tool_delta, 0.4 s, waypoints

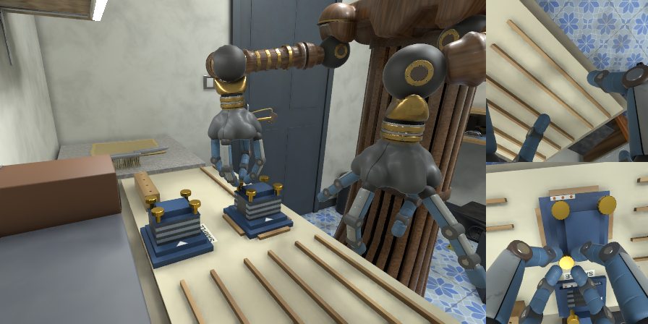R -5 258 670, 10 99 -2, -36 1 -93, 25, tips 0 -23 177, 22 0 177, 0 22 177, -23 -2 178. L 256 276 435, 0 100 0, 87 0 49, 88, tips 0 54 179, 146 0 158, 0 -54 179, -146 0 157. Camera 391, 1 31 95, 100 -2 0

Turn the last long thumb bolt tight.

R500500500500500412505t500498501i502500501m500503501r498501501 L500500500500500500499t500501500i501500500m500500500r500500501
